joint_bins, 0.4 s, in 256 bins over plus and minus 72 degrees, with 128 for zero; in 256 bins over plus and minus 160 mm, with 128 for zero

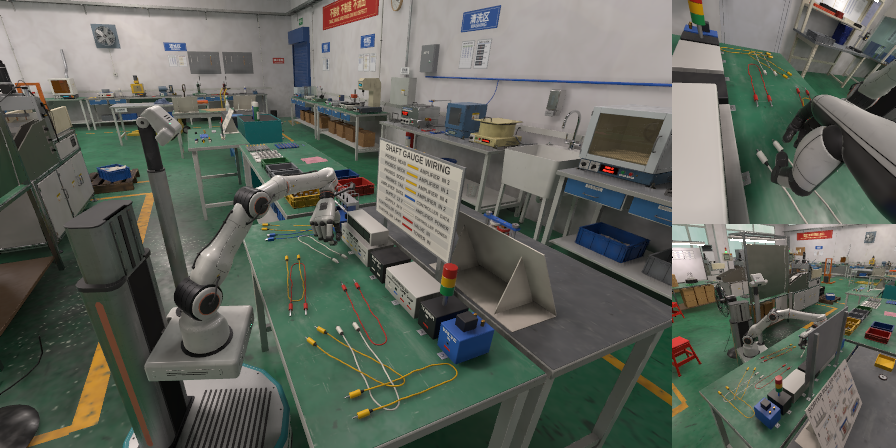R joints -50 39 59 -97 157 94, 524 338 886, 25 -17 -95, -36 -93 7, 9, tips 24 45 154, 25 88 157, 9 61 105, -14 57 94, -30 56 85. Torso joints 295. Base. Camera 469 -904 1554, 4 91 -42, 100 -4 0

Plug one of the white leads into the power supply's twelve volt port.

131 137 123 127 128 128 16 128 128 128 128 128 128 128 128 128 128 128 128 128 128 128 128 128 128 128
